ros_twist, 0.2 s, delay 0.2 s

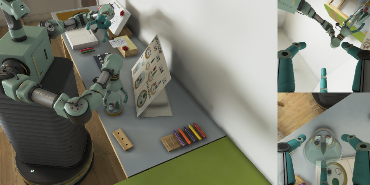R 481 -88 81, -4 -2 -100, 50 87 -3, 106, tips 0 -61 146, 53 30 146, -53 30 146. L 373 189 325, 0 -100 1, 34 0 -94, 106, tips 0 61 146, 52 -30 147, -52 -30 146. Base. Camera 661 -970 959, -4 73 -68, 100 8 3

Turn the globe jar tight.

right_twist: {linear: {x: -0.004, y: 0.000, z: 0.153}, angular: {x: 0.00, y: 0.00, z: 0.00}}
right_gripper: {position: 0.106}
right_thumb: {thumb_x: 0.000, thumb_y: 0.000, thumb_z: 0.000}
right_index: {index_x: 0.000, index_y: 0.000, index_z: 0.000}
right_middle: {middle_x: 0.000, middle_y: 0.000, middle_z: 0.000}
left_twist: {linear: {x: 0.000, y: 0.000, z: 0.000}, angular: {x: 0.00, y: 0.00, z: 0.00}}
left_gripper: {position: 0.106}
left_thumb: {thumb_x: 0.000, thumb_y: 0.000, thumb_z: 0.000}
left_index: {index_x: 0.000, index_y: 0.000, index_z: 0.000}
left_middle: {middle_x: 0.000, middle_y: 0.000, middle_z: 0.000}
cmd_vel: {linear: {x: 0.000, y: 0.000}, angular: {z: 0.00}}
